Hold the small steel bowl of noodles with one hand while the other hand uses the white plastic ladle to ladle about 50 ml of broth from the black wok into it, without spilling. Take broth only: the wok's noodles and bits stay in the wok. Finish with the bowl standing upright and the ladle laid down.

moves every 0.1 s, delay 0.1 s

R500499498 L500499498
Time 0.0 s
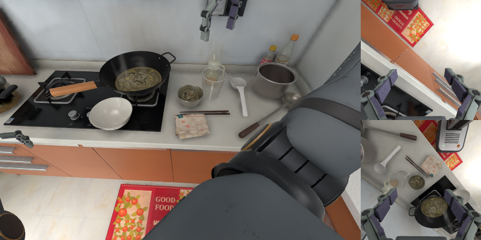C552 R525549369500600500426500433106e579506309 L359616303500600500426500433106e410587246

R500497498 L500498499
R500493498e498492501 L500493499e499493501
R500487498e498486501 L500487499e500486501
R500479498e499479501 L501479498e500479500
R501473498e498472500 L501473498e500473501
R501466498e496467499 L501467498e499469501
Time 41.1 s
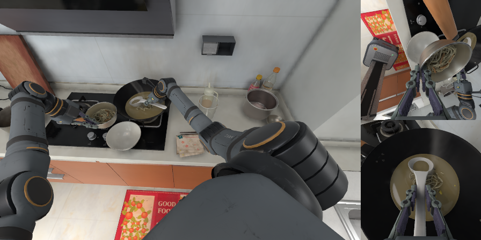C552 R452653403446578532551500586020e527610315 L406629345536591520516472595003e424576260

R502498498499500498500
hold
hold
hold
R498495498500499494500
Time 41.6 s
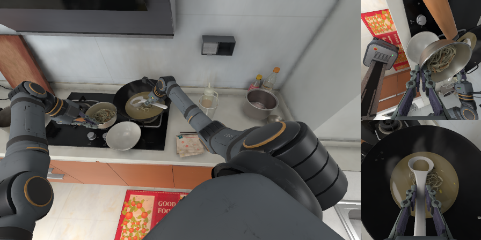C552 R453653403447579531551500586020e527609316 L406629345536591520516472595003e424576260

R495492499500499489500
R491488499500499483500
R489486500500498479500
R488485500499498478500
R489484500499498479500
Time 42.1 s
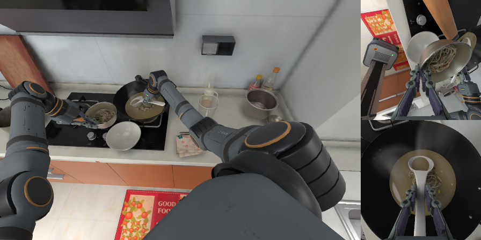C552 R450650403462587530549491587020e519606318 L406629345536591520516472595003e424576260

R490486500498499481500
R491487501497500483500
R491489501497500485500
R492489500497500488500
R495492499498500492500
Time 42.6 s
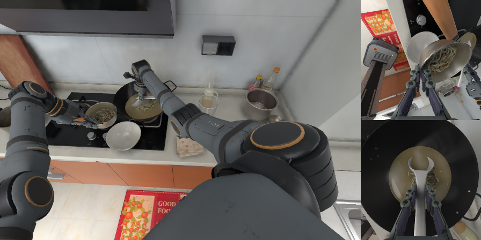C552 R446646405484595526545483588020e504594322 L406629345536591520516472595003e424576260

R499496497499500497500
R502499497500500501500
R503501496501500503500
R504501497501500504500
R504502497502500505500
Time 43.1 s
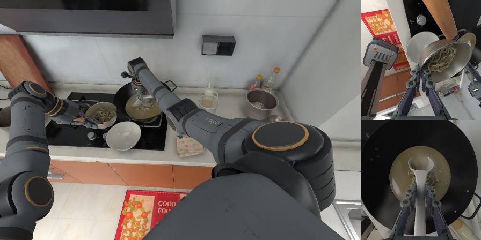C552 R445645405486596526544483588020e501590323 L406629345536591520516472595003e424576260

R504504497502500508500
R504507497503500510500
R505508497504500513500
R506509497504501515500
R507507496503501517500
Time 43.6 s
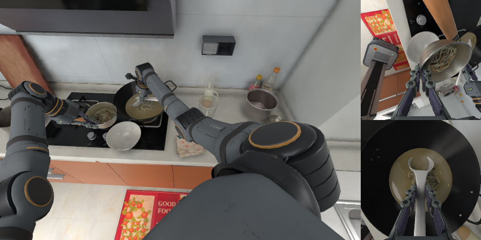C552 R447648404474592529546485587020e507598321 L406629345536591520516472595003e424576260

R509504496502501518500
R514498495500502520500
R519490494499502521500
R527481491501502520500
R532473489504501517500
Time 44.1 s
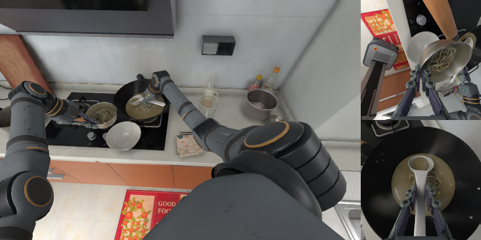C552 R451649403455583531551495586020e522607317 L406629345536591520516472595003e424576260

R531472488505500512500
R526475488504499509500
R516484491503499505500
R508491495
hold
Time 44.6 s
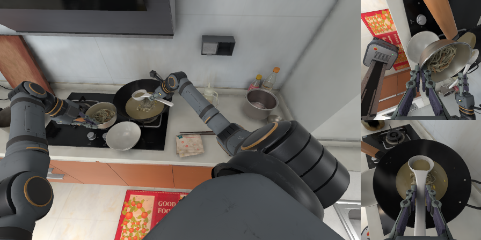C552 R461640400441572535551500586020e542611314 L406629345536591520516472595003e423576260

hold
hold
hold
R501497497
R501492497502500501500
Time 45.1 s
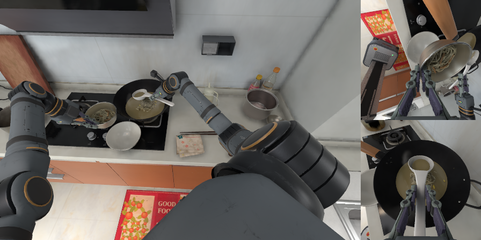C552 R462640400441572536551500586020e544610314 L406629345536591520516472595003e424576260

R501484496504499502500
R499470492507497503500
R495457485509494504500
R486448476510490505500
R476446467510486506500
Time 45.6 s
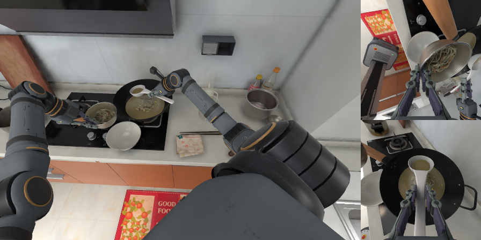C552 R461631397437568539548495587020e548610314 L406629345536591520516472595003e424576260

R467450460510483506500
R460457455510480506500
R456468453510479507500
R455479452510479507500
R460493455511481506500
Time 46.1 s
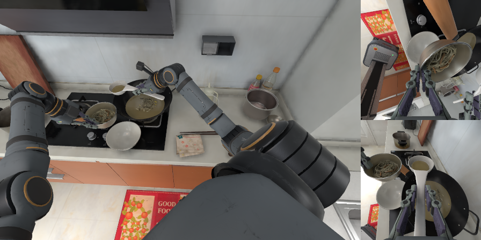C552 R448614382424557530527485595020e547611313 L406629345536591520516472595003e424576260

R468504460512485504500
R480509470515490502500
R490508481519495499500
R496505489523498498500
R499503493524499497500
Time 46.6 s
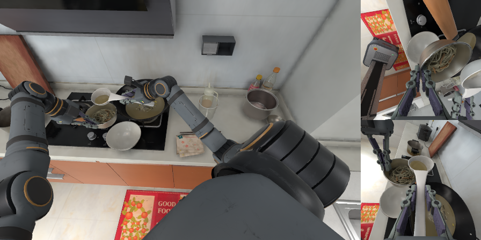C552 R437615370418549528512467594020e539618303 L406629345536591520516472595003e424576260

R499502494525499497500
R500501494525500497500
R500501494525500498500
R500501493525500498500
R500500492525500498500
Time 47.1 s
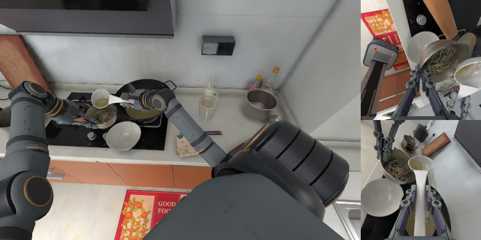C552 R437617368419541543509437577020e538623292 L406629345536591520516472595003e424576260

R500500492525500497500
R500500491525500497500
R499499491525500497500
R499499490525500497500
R499498490525500497500
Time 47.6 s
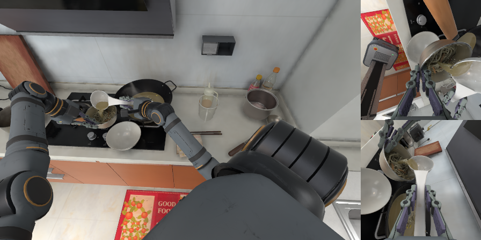C552 R437617366420529553506416554020e536626279 L406629345536591520516472595003e424575260

R499499489526500497500
R499498489525500498500
R500498490522500498500
R500498492518501498500
hold
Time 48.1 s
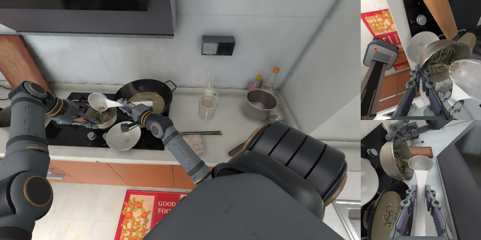C552 R436617362421511561503402521020e535626268 L406629345536591520516472595003e424575261

R501499496
hold
R501499498501500500500
hold
hold
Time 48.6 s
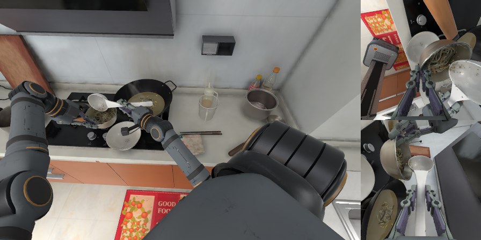C552 R436617361422507562502401514020e534626265 L406629345536591520516472595003e424575261

hold
hold
R500496501495499500500
R501493504490500501500
R501490507484500502500
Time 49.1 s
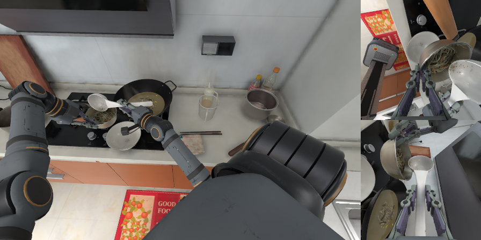C552 R436617361421508561502401516020e534626265 L406629345536591520516472595003e424575261

R502489510480500503500
R503488511477501503500
R504488513476502503500
R507490515476504503500
R510492517476506502500
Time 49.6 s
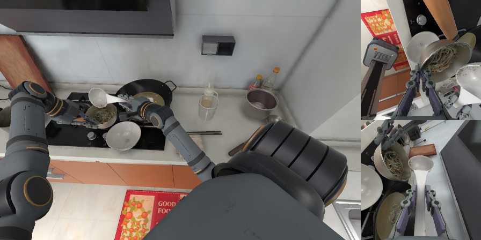C552 R437613365421521558505409540020e535626275 L406629345536591520516472595003e424575260

R514495519476508502500
R517497520477510501500
R518499521478511501500
R518501522478512501500
R518503522478512502500
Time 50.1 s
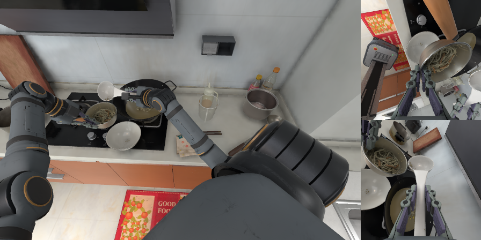C552 R442612374427539556514428568020e538623290 L406629345536591520516472595003e424576260

R518506523478512502500
R518509524478512502500
R517513525478512502500
R516517526478512502500
R516519527478512503500
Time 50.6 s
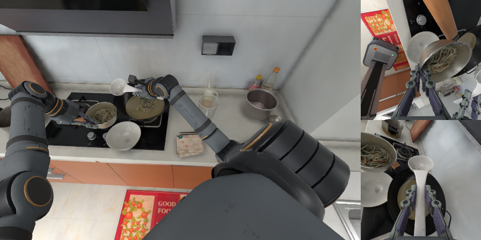C552 R449616384435554553528453584020e541618302 L406629345536591520516472595003e424576260

R515521527478512503500
R515523527479512504500
R515527527479511504500
R515531527481511506500
R514542524486509509500
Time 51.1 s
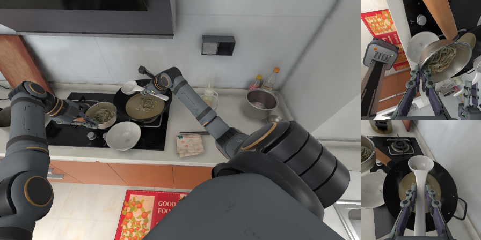C552 R455626396439566544543481588020e542613311 L406629345536591520516472595003e424576260

R513551519493507511500
R510551513499504511500
R507544507503502510500
R504533502504501508500
R502525499505500507500
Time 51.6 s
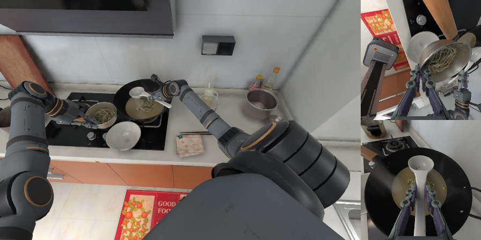C552 R459644403433561543551495586020e543612311 L406629345536591520516473595003e424576260

R501515497507500511500
R501507497509500514500
R501498498
R500490499503500504500
R495486500497500494500
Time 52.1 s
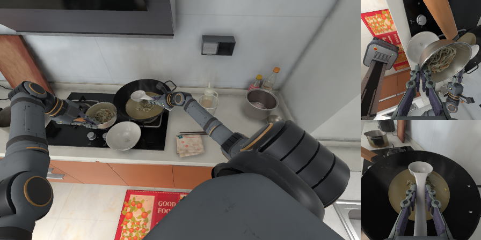C552 R459649403426547548551494586020e546615307 L406629345536591520516472595003e424576260

R489487500492500487500
R479497501492501486500
R471509502493501488500
R471518501495501491500
R478520500495500492500
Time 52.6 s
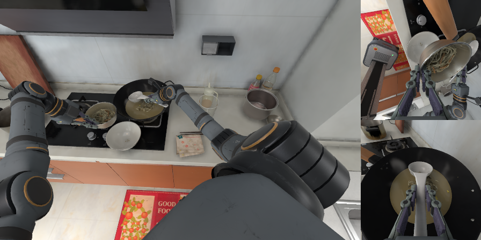C552 R452649404433561543551495586020e538614311 L406629345536591520516472595003e424576260

R491516498495500491500
R502509496494500490500
R510503495494500489500
R514499495494500489500
R514498495494500490500
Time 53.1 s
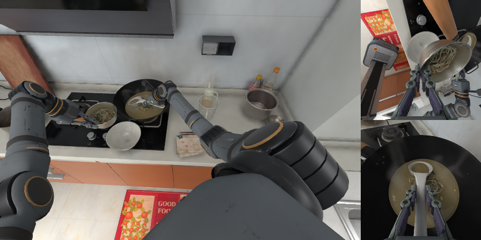C552 R450654403442572538550495586020e528612313 L406629345536591520516472595003e424576260

R513498496495500491500
hold
R505498497
hold
hold
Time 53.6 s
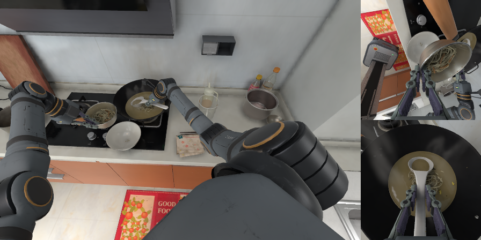C552 R454654403448578534549495587020e528611314 L406629345536591520516473595003e424576260

hold
hold
R498495499500500495500
R496492499500499490500
R492488499501498483500
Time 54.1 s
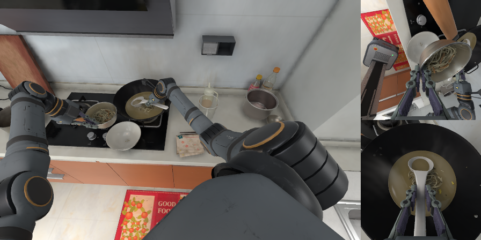C552 R454653403450580534549494587020e528611314 L406629345536591520516473595003e424576260

R490486499501498480500
R490485500500498479500
R491486500499499481500
R492487500498499483500
R493488500497500485500
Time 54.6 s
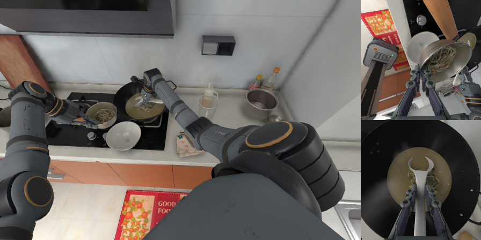C552 R450649403471590533544482588020e515605317 L406629345536591520516472595003e424576260

R494489500497500487500
R495491500497500490500
R496494498499500495500
R499497498500500499500
R501500497501500503500
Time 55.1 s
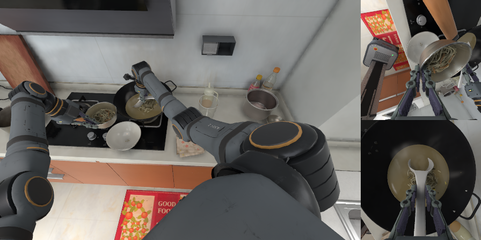C552 R448646404484594530541479589020e505597320 L406629345536591520516472595003e424576260

R503501497501500504500
R503502497502500505500
R503502498502500505500
R503505498503500508500
R503507497503500511500
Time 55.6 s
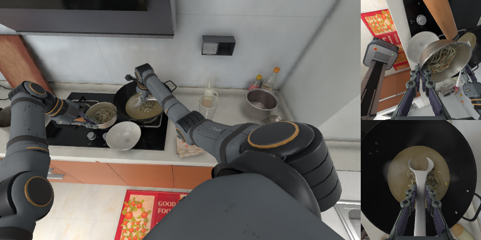C552 R448647404478592532542480588020e508600319 L406629345536591520516472595003e424576260

R504509496504500513500
R505509497504500515500
R506507497503501516500
R507504497502501517500
R511496496500502518500
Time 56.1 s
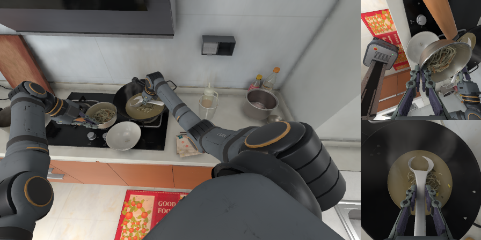C552 R450651403462585536546484587020e517607316 L406629345536591520516472595003e424576260

R516488495499502519500
R523477492500501518500
R528471490503500515500
R528470489504500511500
R523475490504500508500
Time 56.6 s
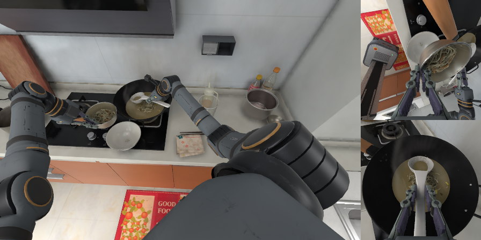C552 R458645401444573538550494586020e535612313 L406629345536591520516473595003e424576260

R514483492
hold
hold
hold
hold
